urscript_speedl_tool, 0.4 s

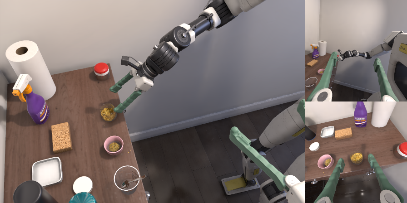R -134 809 611, -69 70 -17, -24 0 97, 82. L 212 422 266, -32 7 94, 93 -15 33, 124. Camera 905, 0 80 60, 100 0 0

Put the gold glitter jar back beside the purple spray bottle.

speedl(in_tool([-0.008, 0.003, 0.010, 0.00, 0.00, 0.00]), a=5) # right
rq_move(86) # right
speedl(in_tool([0.000, 0.000, 0.000, 0.00, 0.00, 0.00]), a=5) # left
rq_move(0) # left
